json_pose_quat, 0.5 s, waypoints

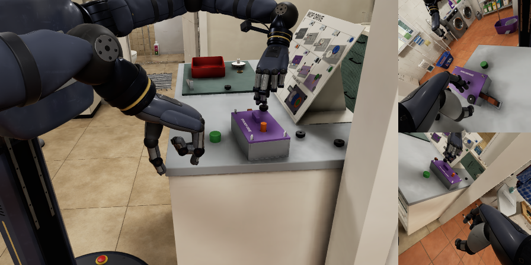R 452 -107 1006, 0 0 -100, 69 72 0, 27, tips 15 17 124, 15 75 125, 6 43 74, -10 41 66, -21 39 59. L 517 316 974, -1 0 -100, 8 100 0, 40, tips 15 -19 124, 24 -75 126, 6 -74 125, -10 -41 66, -22 -39 60. Base. Camera 655 -511 1286, -33 83 -45, 93 35 -4
{"right": {"position": [0.452, -0.107, 1.006], "rotation": [0.002, 0.373, 0.928, 0.000], "gripper": 0.027, "thumb": [0.015, 0.017, 0.124], "index": [0.015, 0.075, 0.125], "middle": [0.006, 0.043, 0.074], "ring": [-0.010, 0.041, 0.066], "little": [-0.021, 0.039, 0.059]}, "left": {"position": [0.517, 0.316, 0.974], "rotation": [0.004, -0.040, -0.999, -0.001], "gripper": 0.040, "thumb": [0.015, -0.019, 0.124], "index": [0.024, -0.075, 0.126], "middle": [0.006, -0.074, 0.125], "ring": [-0.010, -0.041, 0.066], "little": [-0.022, -0.039, 0.060]}, "base": [0.000, 0.000, 0.000]}

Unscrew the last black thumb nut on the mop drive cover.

{"right": {"thumb": [0.015, 0.018, 0.124], "middle": [0.006, 0.043, 0.073], "little": [-0.021, 0.038, 0.059]}, "left": {"position": [0.518, 0.315, 0.970], "rotation": [-0.001, -0.041, -0.999, -0.002], "middle": [0.006, -0.075, 0.125], "little": [-0.021, -0.039, 0.059]}}
